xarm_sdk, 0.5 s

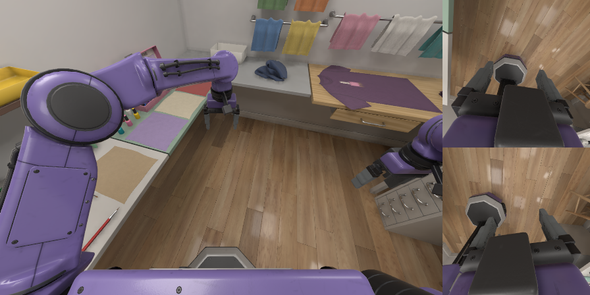R 335 -470 155, 0 0 -100, 0 -100 0, 94. L 565 -2 186, 0 0 -100, 0 -100 0, 94. Base. Head 0 50. Camera 127 -1 570, 64 0 -77, 0 -100 0
right.set_servo_cartesian([335.1, -469.8, 154.7, 180.0, -0.2, 0.1])
right.set_gripper_position(850)
left.set_servo_cartesian([565.0, -2.2, 186.1, -180.0, 0.0, 0.0])
left.set_gripper_position(850)
base.move(0.0, 0.0, 0.0)
head.move(-0.1, 49.9)

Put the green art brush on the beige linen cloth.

left.set_servo_cartesian([564.9, -2.2, 186.1, -180.0, 0.0, 0.0])
base.move(120.6, 0.0, 0.0)
